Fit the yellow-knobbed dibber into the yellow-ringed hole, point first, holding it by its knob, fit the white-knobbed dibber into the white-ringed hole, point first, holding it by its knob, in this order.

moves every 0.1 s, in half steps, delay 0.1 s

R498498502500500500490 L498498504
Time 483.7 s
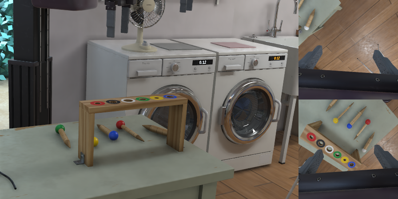C515 R480543571500600500526500597110e408451571 L534529651500600500526500597110e506455721

R486506493500506498500
R470520476498516496476
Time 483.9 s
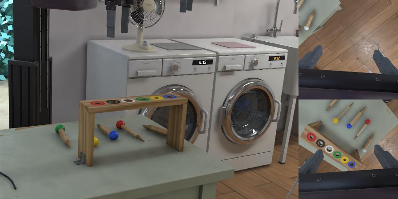C515 R479544571500600500528500596110e407452570 L534529651500600500526500597110e506455721

R455532461496524494500
R445542454496530494464e448534492
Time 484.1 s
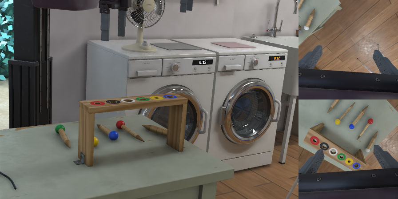C515 R475548566503600499536500593093e401457569 L534529651500600500526500597110e506455721

R443550454496532494500e454520503
R445556456496534494478e463508507
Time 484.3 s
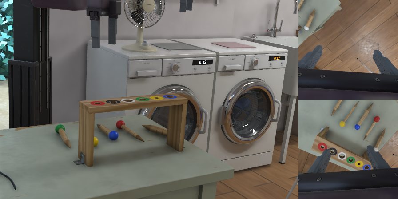C515 R467555559506600497550499586065e395459569 L534529651500600500526500597110e506455721

R447562462494534496500
R452570467494534496489 L500500504
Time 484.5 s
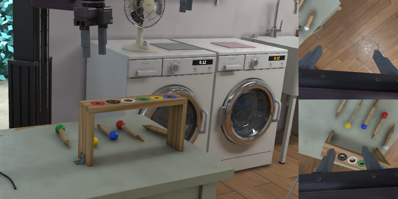C515 R463561556507600495559500581057e392459570 L534529651500600500526500597110e506455721

R463578477494534494500
R475584488494534494500
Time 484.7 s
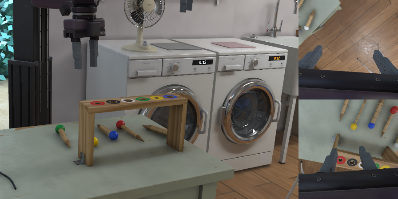C515 R458572552508599492571500570047e391461570 L534529651500600500526500597110e506455721

R488586505492532495500
R503584520492532495500
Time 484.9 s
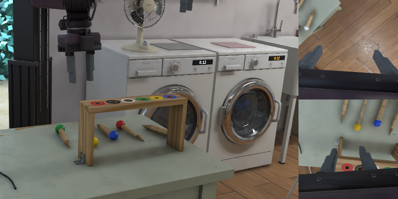C515 R458582553509599488579500561047e392465567 L534529651500600500526500597110e506455720

R518580531492534495500
R527576538492534495500
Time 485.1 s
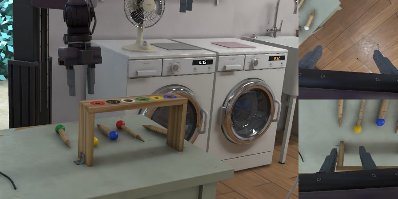C515 R459589555508599486585500552047e395474564 L534529651500600500526500597110e506455720

R530568536494528496500
R526558528496520498500
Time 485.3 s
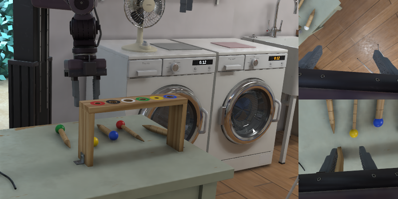C515 R463597559508598483591500542047e397484562 L534529651500600500526500597110e506455721

R515538517496512500500
R503514510
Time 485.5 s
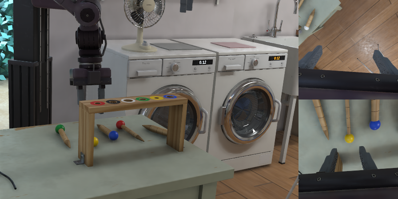C515 R465602561507598481593501537047e399491561 L534529651500600500526500597110e506455721

R500500504
hold
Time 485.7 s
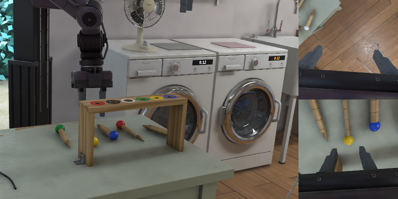C515 R465602561507598481593501537047e399492561 L534529651500600500526500597110e506455721

hold
hold
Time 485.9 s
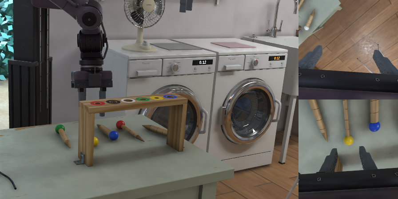C515 R465602561507598481593501537047e399492561 L534529651500600500526500597110e506455721

hold
R498496502
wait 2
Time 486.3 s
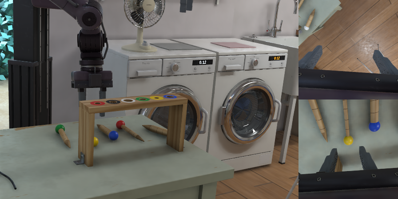C515 R465602561507598481593501537047e399492561 L534529651500600500526500597110e506455721

R498502502
R500522498500500498500
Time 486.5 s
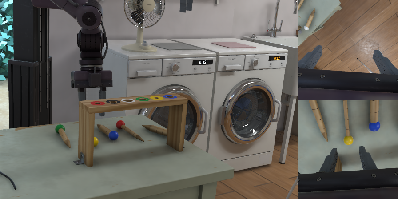C515 R465602561507598481593500537047e399492561 L534529651500600500526500597110e506455721

R503544492
R505558488
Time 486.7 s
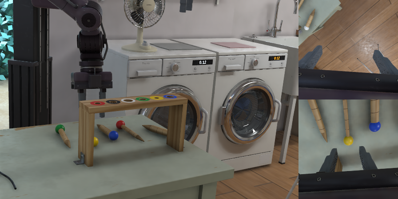C515 R465606561508598481593500537047e400495561 L534529651500600500526500597110e506455721

R505564488
R503556492
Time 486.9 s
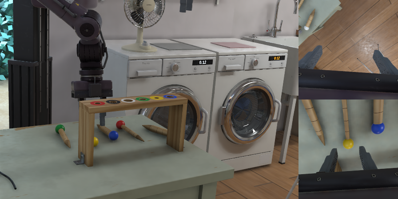C515 R466613559508598481593500537047e401501561 L534529651500600500526500597110e506455720

R502542494
R500526496
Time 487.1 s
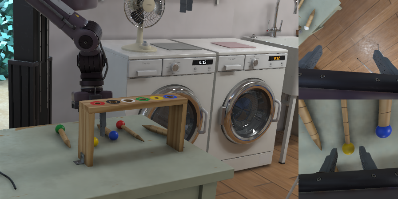C515 R467620558508598481593500537047e402505562 L534529651500600500526500597110e506455721

R498512500
R500502502
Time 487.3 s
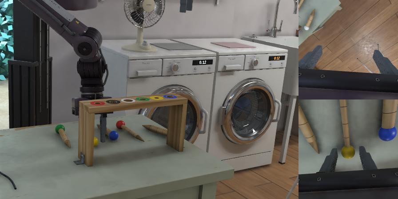C515 R467622557508598481593500537047e402506562 L534529651500600500526500597110e506455721

R500498502500502500500
hold
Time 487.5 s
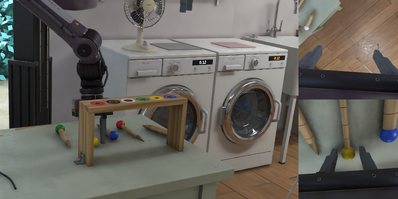C515 R467622558508598481593500537047e403506562 L534529651500600500526500597110e506455721

R498498502500500500460
R498498502498500500460
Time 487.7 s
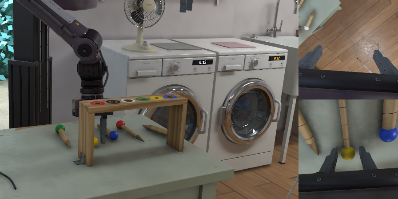C515 R467622558508598481593500537047e403506562 L534529651500600500526500597110e506455721

R498498502498500500460
hold
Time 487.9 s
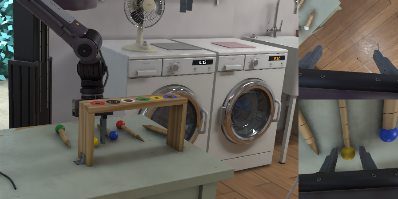C515 R467622557508598480593500537037e403506562 L534529651500600500526500597110e506455721

R498498502500500500464
hold
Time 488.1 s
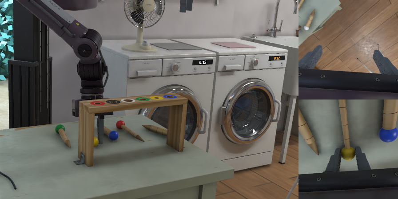C515 R467622558508598480593500537028e403506562 L534529651500600500526500597110e506455721

hold
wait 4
R500472504498498498500
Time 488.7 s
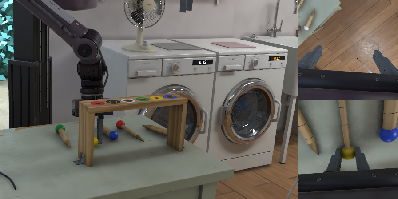C515 R467622557508598480593500537028e403506562 L534529651500600500526500597110e506455721

R499446508492496495500
R504434506482494493500
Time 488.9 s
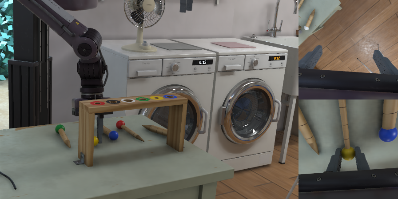C515 R467618558509597479593499538028e401502561 L534529651500600500526500597110e506455721

R508432503473490488500
R514428501469488486500
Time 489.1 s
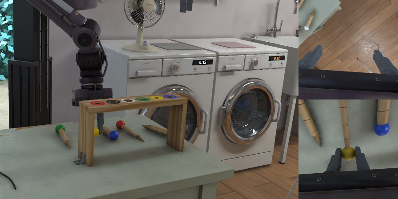C515 R468609558515594469591499542028e400496561 L534529651500600500526500597110e506455721

R516428499469488484500
R520428497469488484500
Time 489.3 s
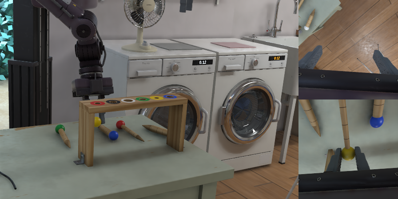C515 R469603558520590461589499545028e399491561 L534529651500600500526500597110e506455721

R520428497469488484500
R524426496469488482500
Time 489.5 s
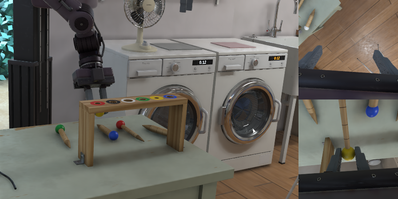C515 R472595557527583452587499549028e398486561 L534529651500600500526500597110e506455720

R526428496469486480500
R528428498471486480500
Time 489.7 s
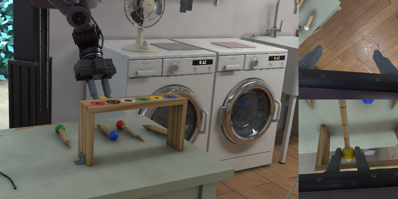C515 R475587557536575445585499553028e398481562 L534529651500600500526500597110e506455720

R528430498471488480500
R528436496475490482500
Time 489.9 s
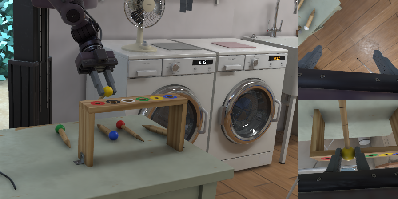C515 R478579556544566439582499558028e398477562 L534529651500600500526500597110e506455720

R526442496477490482500e526488496
R528444500479490482500e532506494
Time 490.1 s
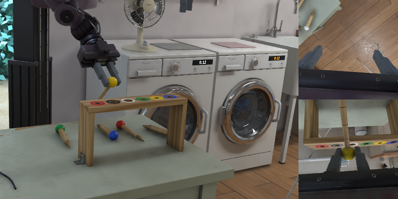C515 R482571556551555435579499561028e401475562 L534529651500600500526500597110e506455720

R528444500479490482500
R530444498477490480500
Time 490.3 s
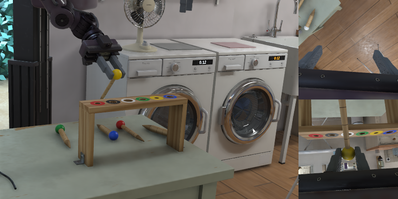C515 R485566556557548433576499564028e404476561 L534529651500600500526500597110e506455720

R532442496475490478500
R536436495474490476500
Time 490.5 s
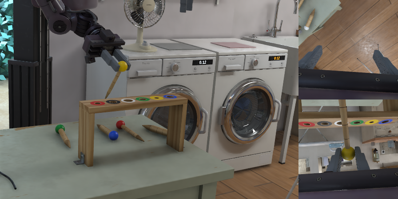C515 R488561556561540432574499567028e402485560 L534529651500600500526500597110e506455720

R542434495474488474500
R548436499474488472500
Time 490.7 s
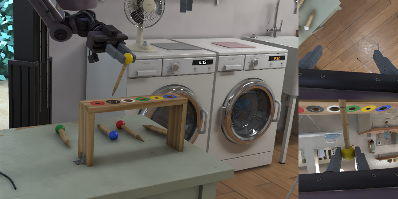C515 R493553554569525432571499571028e399494561 L534529651500600500526500597110e506455720

R554442502474488472500
R558448502476486472500e478590525
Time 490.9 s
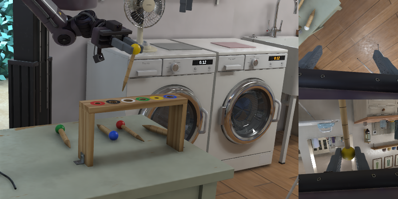C515 R498548554572514432568499573028e396503563 L534529651500600500526500597110e506455720

R558466504478486474500e486590529
R554490504481488479500
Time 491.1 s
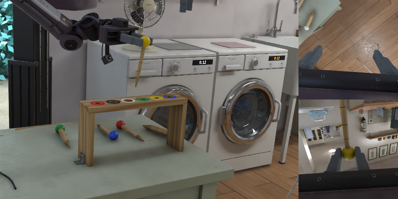C515 R506542554577498436564499577028e394513566 L534529651500600500526500597110e506455720

R542510507487492485500
R524526508
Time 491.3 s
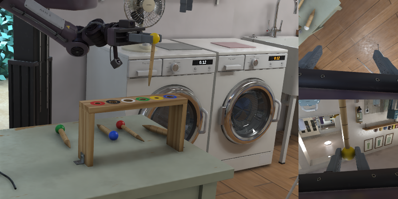C515 R510543554578491438562499578028e394522569 L534529651500600500526500597110e506455720

R510522507
R502508504500498500500
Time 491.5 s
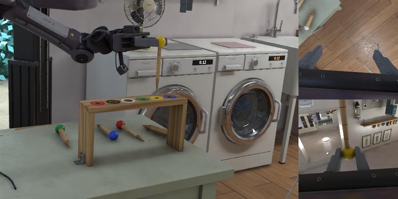C515 R512546555578489439562499579028e395525571 L534529651500600500526500597110e506455720

hold
hold
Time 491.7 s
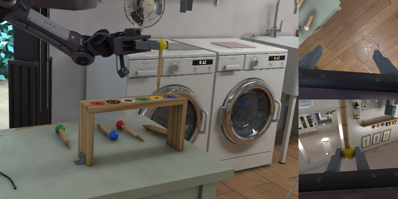C515 R512546555579489439561499579028e395525571 L534529651500600500526500597110e506455720

R496506504
R494512504502500498500
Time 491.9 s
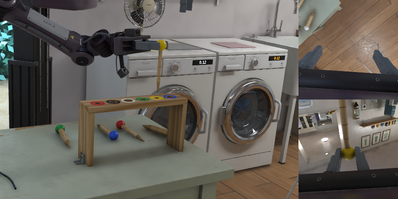C515 R512547555579489439561499579028e395525571 L534529651500600500526500597110e506455720

R494518504
R498520504
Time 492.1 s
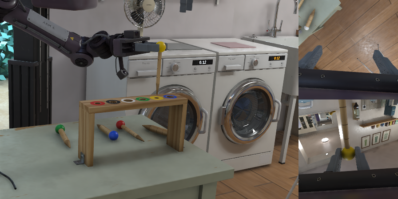C515 R512549555579489439561498579028e394527572 L534529651500600500526500597110e506455720

R498522504
R498524504
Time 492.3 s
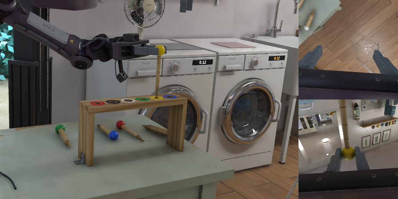C515 R512552555578489439561498579028e394529573 L534529651500600500526500597110e506455720

R498534504500500502500
R498546502502500504500
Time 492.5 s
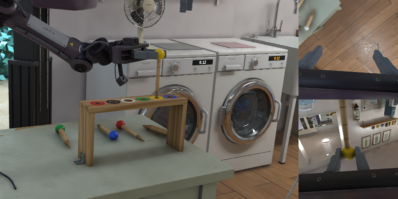C515 R511556555579490439561498579028e395531574 L534529651500600500526500597110e506455720

R500556502507500511500
R500564504513500515500
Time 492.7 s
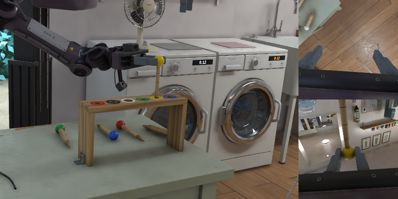C515 R512560555579492439561499579028e395533576 L534529651500600500526500597110e506455720

R498566504511500513500
R496566504507500509500e509518511
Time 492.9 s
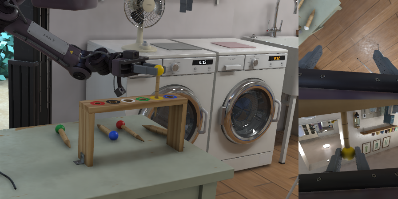C515 R512568555579499439561498579028e394535577 L534529651500600500526500597110e506455720

R498552502504500504500e511520511
R500538502
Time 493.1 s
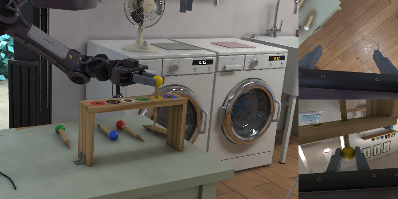C515 R511575555579502439561498579028e396537578 L534529651500600500526500597110e506455720

R498526504
R498516504
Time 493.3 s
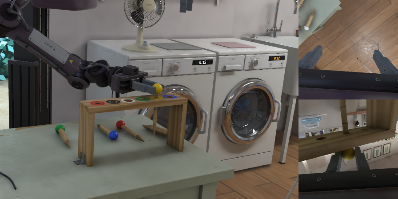C515 R512579555579503439561498579028e396539580 L534529651500600500526500597110e506455720

hold
hold
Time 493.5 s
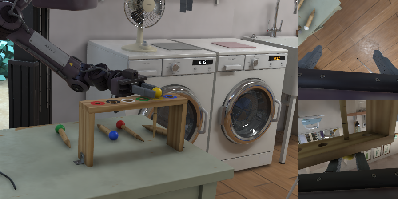C515 R511581555579503439561498579028e396539580 L534529651500600500526500597110e506455720

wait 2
R498500502500500500510
hold
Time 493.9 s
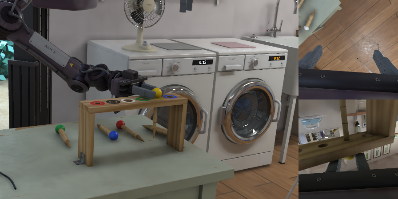C515 R511581555579503439561498579028e396539580 L534529651500600500526500597110e506455720

hold
hold
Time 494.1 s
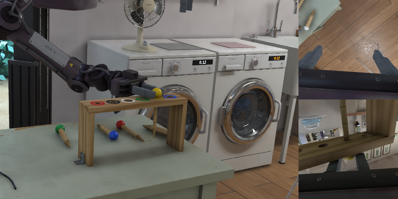C515 R511581555579503439561498579038e396539580 L534529651500600500526500597110e506455720

R500496502
hold
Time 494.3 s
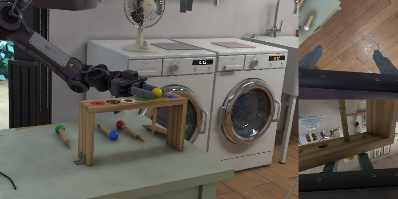C515 R512581555579503439561498579038e396539580 L534529651500600500526500597110e506455720

hold
hold
hold
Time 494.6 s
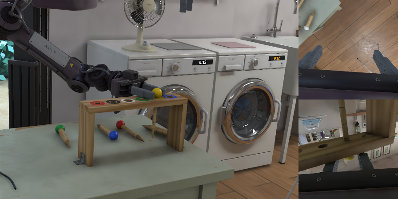C515 R512581555579503439562498579038e396539580 L534529651500600500526500597110e506455720

R489488511
R482480523
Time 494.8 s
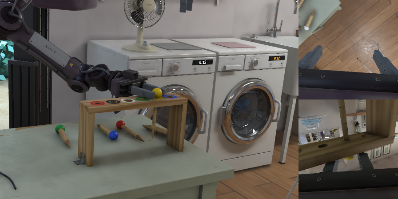C515 R511580556579503439561498579038e396539580 L534529651500600500526500597110e506455720

R477478537504500504500
R479482547507500511500
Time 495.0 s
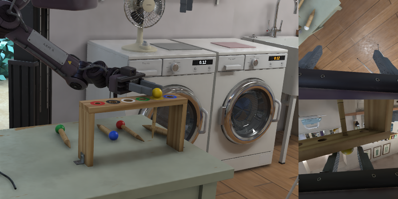C515 R509578559579505439561498579038e394537579 L534529651500600500526500597110e506455720

R482488557513502519500
R486494563518504525503
